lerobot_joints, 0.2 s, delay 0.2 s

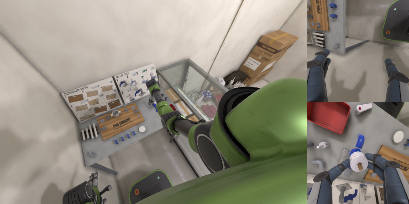R joints 10 30 59 -25 -71 -124, 649 -350 144, -9 15 -98, -46 87 18, 32, tips 0 -25 144, 12 24 146, -12 24 146. L joints 0 -41 138 0 -112 0, 243 220 194, 43 0 -90, -90 0 -43, 126, tips 0 75 145, 12 -74 147, -12 -74 147. Torso joints 836. Camera 98 -37 983, 52 -29 -80, -48 -88 0
{"right_j1.pos": 10.4, "right_j2.pos": 30.2, "right_j3.pos": 58.6, "right_j4.pos": -24.6, "right_j5.pos": -70.9, "right_j6.pos": -124.1, "right_grip.pos": 25, "right_thumb_x.pos": 0.0, "right_thumb_y.pos": -24.8, "right_thumb_z.pos": 144.2, "right_index_x.pos": 11.5, "right_index_y.pos": 24.2, "right_index_z.pos": 146.5, "right_middle_x.pos": -11.5, "right_middle_y.pos": 24.1, "right_middle_z.pos": 146.0, "left_j1.pos": -0.3, "left_j2.pos": -40.8, "left_j3.pos": 138.2, "left_j4.pos": -0.1, "left_j5.pos": -111.6, "left_j6.pos": 0.3, "left_grip.pos": 100, "left_thumb_x.pos": 0.0, "left_thumb_y.pos": 75.2, "left_thumb_z.pos": 145.4, "left_index_x.pos": 11.5, "left_index_y.pos": -74.1, "left_index_z.pos": 146.5, "left_middle_x.pos": -11.5, "left_middle_y.pos": -74.1, "left_middle_z.pos": 146.5, "t1.pos": 836.2}

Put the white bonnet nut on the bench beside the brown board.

{"right_j1.pos": 10.9, "right_j2.pos": 28.8, "right_j3.pos": 61.5, "right_j4.pos": -19.6, "right_j5.pos": -66.9, "right_j6.pos": -137.8, "right_grip.pos": 13, "right_thumb_x.pos": 0.0, "right_thumb_y.pos": 3.5, "right_thumb_z.pos": 131.7, "right_index_x.pos": 11.5, "right_index_y.pos": 1.0, "right_index_z.pos": 138.1, "right_middle_x.pos": -11.5, "right_middle_y.pos": 2.4, "right_middle_z.pos": 138.7, "left_j1.pos": -0.3, "left_j2.pos": -40.8, "left_j3.pos": 138.2, "left_j4.pos": -0.1, "left_j5.pos": -111.7, "left_j6.pos": 0.4, "left_grip.pos": 100, "left_thumb_x.pos": 0.0, "left_thumb_y.pos": 75.2, "left_thumb_z.pos": 145.4, "left_index_x.pos": 11.5, "left_index_y.pos": -74.1, "left_index_z.pos": 146.5, "left_middle_x.pos": -11.5, "left_middle_y.pos": -74.1, "left_middle_z.pos": 146.5, "t1.pos": 836.1}
